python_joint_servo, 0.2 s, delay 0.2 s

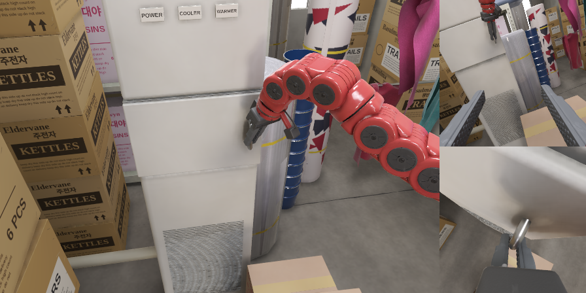R joints -13 33 27 7 -17 -33 19, 640 -551 1014, 18 -41 -89, -92 -39 -1, 10. L joints 17 28 -1 -5 76 -37 48, 646 10 930, -14 -99 -7, -96 15 -24, 80. Torso joints 593. Camera 825 139 1511, -12 -80 -59, -99 15 -1
right.servo_j([-0.223, 0.571, 0.473, 0.125, -0.300, -0.568, 0.323])
right.gripper.move(0.010)
left.servo_j([0.295, 0.487, -0.012, -0.079, 1.323, -0.638, 0.845])
left.gripper.move(0.080)
torso.move(0.593)

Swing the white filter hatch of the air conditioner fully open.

right.servo_j([-0.268, 0.545, 0.460, 0.155, -0.323, -0.606, 0.458])
right.gripper.move(0.000)
left.servo_j([0.299, 0.490, -0.014, -0.083, 1.320, -0.636, 0.835])
